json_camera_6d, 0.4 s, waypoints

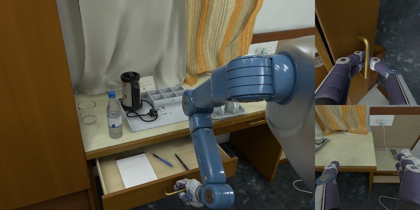R 824 -96 1230, -35 -14 93, 92 -23 31, 126, tips 0 -75 146, 12 74 147, -12 74 147. L 84 330 980, -43 23 87, 24 96 -14, 0, tips 0 3 143, 12 -1 145, -12 -2 145. Camera 1384, 0 -86 -51
{"right": {"position": [0.824, -0.096, 1.230], "rotation": [-0.175, -0.963, -0.207, 0.921, -0.234, 0.310], "gripper": 0.126, "thumb": [0.000, -0.075, 0.146], "index": [0.012, 0.074, 0.147], "middle": [-0.012, 0.074, 0.147]}, "left": {"position": [0.084, 0.330, 0.980], "rotation": [0.871, -0.148, 0.468, 0.237, 0.962, -0.137], "gripper": 0.000, "thumb": [0.000, 0.003, 0.143], "index": [0.012, -0.001, 0.145], "middle": [-0.012, -0.002, 0.145]}}

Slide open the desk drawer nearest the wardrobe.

{"right": {"position": [0.824, -0.095, 1.230], "rotation": [-0.174, -0.963, -0.207, 0.921, -0.234, 0.312], "gripper": 0.126, "thumb": [0.000, -0.075, 0.146], "index": [0.012, 0.074, 0.147], "middle": [-0.012, 0.074, 0.147]}, "left": {"position": [0.085, 0.328, 0.975], "rotation": [0.871, -0.148, 0.468, 0.237, 0.962, -0.137], "gripper": 0.013, "thumb": [0.000, 0.021, 0.145], "index": [0.012, -0.017, 0.147], "middle": [-0.012, -0.017, 0.147]}}
